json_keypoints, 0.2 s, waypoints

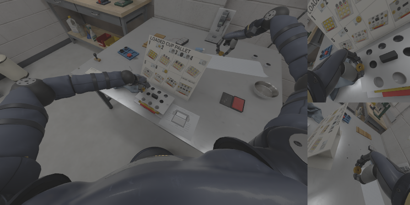R 601 -523 984, 0 0 -100, 90 44 0, 23, tips 14 28 124, 23 64 125, 7 67 126, -10 42 56, -22 41 51. L 564 -25 801, -1 1 -100, -82 57 1, 22, tips 16 -28 124, 23 -66 125, 6 -66 125, -10 -41 57, -21 -41 52. Base. Camera 117 -13 1357, 51 -10 -86, -19 -98 0
{"right": {"points": [600.6, -522.5, 1104.1, 581.6, -532.0, 984.1, 620.2, -513.4, 984.1], "thumb": [14.4, 27.7, 124.3], "index": [23.3, 64.4, 125.0], "middle": [6.8, 66.7, 125.8], "ring": [-9.8, 42.5, 56.0], "little": [-21.9, 41.4, 51.1]}, "left": {"points": [564.6, -25.5, 920.9, 546.2, -12.7, 801.1, 581.1, -36.8, 800.7], "thumb": [15.8, -28.2, 124.1], "index": [23.2, -65.7, 125.1], "middle": [5.7, -65.6, 125.1], "ring": [-9.6, -41.0, 56.9], "little": [-21.4, -40.7, 51.7]}, "base": [0.0, 0.0, 0.000]}

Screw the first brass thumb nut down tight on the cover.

{"right": {"points": [600.4, -523.6, 1103.8, 588.3, -529.4, 983.7, 614.0, -517.2, 983.9], "thumb": [15.6, 38.8, 122.1], "index": [23.3, 60.1, 124.0], "middle": [6.6, 61.5, 124.2], "ring": [-9.9, 41.9, 56.2], "little": [-20.7, 39.6, 52.8]}, "left": {"points": [564.5, -24.1, 920.6, 556.2, -13.6, 800.6, 572.6, -35.2, 800.6], "thumb": [13.8, -37.2, 122.1], "index": [22.5, -60.8, 124.0], "middle": [5.7, -60.6, 124.1], "ring": [-9.5, -40.9, 56.8], "little": [-21.4, -41.7, 50.7]}, "base": [0.3, 0.0, 0.000]}
